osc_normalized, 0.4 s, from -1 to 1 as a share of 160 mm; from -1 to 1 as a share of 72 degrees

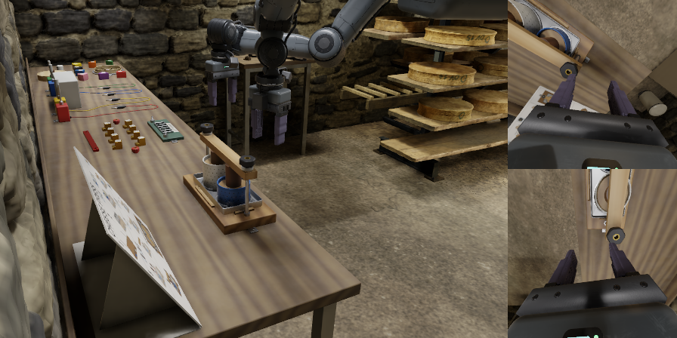R 552 -267 276, 1 0 -100, 83 56 0, 60. L 432 63 275, 0 0 -100, -73 69 0, 60. Base. Camera 521 1101 653, -5 -91 -41, -100 5 1

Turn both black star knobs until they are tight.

[-0.205, -0.121, 0.112, 0.006, 0.005, 0.202, -0.29, -0.206, 0.122, 0.112, -0.001, -0.004, 0.206, -0.28, 0.000, 0.000, 0.000]
